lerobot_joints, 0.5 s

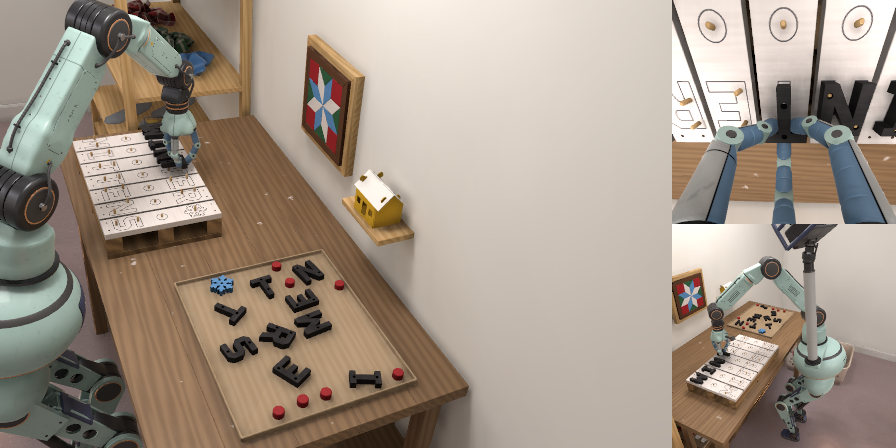R joints -40 30 95 -10 49 -13, 391 329 107, 0 -3 -100, 53 85 -2, 16, tips 0 -15 147, 14 8 146, -16 9 147. Torso joints 246. Base. Camera -41 -1250 1077, 42 70 -58, 88 -46 9
{"j1.pos": -39.6, "j2.pos": 30.4, "j3.pos": 94.7, "j4.pos": -9.6, "j5.pos": 49.0, "j6.pos": -12.7, "grip.pos": 11, "thumb_x.pos": 0.0, "thumb_y.pos": -14.6, "thumb_z.pos": 147.1, "index_x.pos": 13.7, "index_y.pos": 7.5, "index_z.pos": 146.3, "middle_x.pos": -15.8, "middle_y.pos": 9.1, "middle_z.pos": 147.0, "t1.pos": 246.2, "forward.pos": 0.0, "left.pos": 0.0, "turn_left.pos": 0.0}

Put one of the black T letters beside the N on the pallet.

{"j1.pos": -39.5, "j2.pos": 31.4, "j3.pos": 95.0, "j4.pos": -9.8, "j5.pos": 47.6, "j6.pos": -12.5, "grip.pos": 1, "thumb_x.pos": -1.0, "thumb_y.pos": -6.8, "thumb_z.pos": 143.8, "index_x.pos": 7.4, "index_y.pos": 4.0, "index_z.pos": 143.2, "middle_x.pos": -6.6, "middle_y.pos": 1.6, "middle_z.pos": 142.4, "t1.pos": 246.2, "forward.pos": 0.0, "left.pos": 0.0, "turn_left.pos": 0.0}
